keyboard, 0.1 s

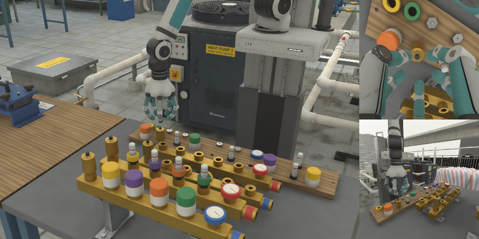R -69 586 1184, 0 100 0, 58 0 -81, 45, tips 0 -31 147, 29 -10 146, 18 25 146, -18 25 146, -29 -9 146. Base. Camera 712, 0 45 89, 100 0 0

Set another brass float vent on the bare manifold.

-
